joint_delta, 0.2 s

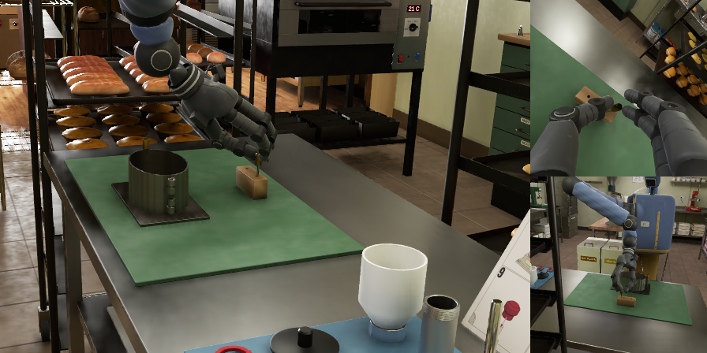R joints 116 36 -126 114 -58 -35 -134, 893 -222 102, 72 -11 -69, 27 -87 41, 15, tips 0 -20 177, 15 18 178, -15 17 179. Torso joints 618. Camera 149 -1361 495, 53 79 -31, 84 -55 4

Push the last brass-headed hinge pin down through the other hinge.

R497500498500504497499490t500505500i500494500m500494500
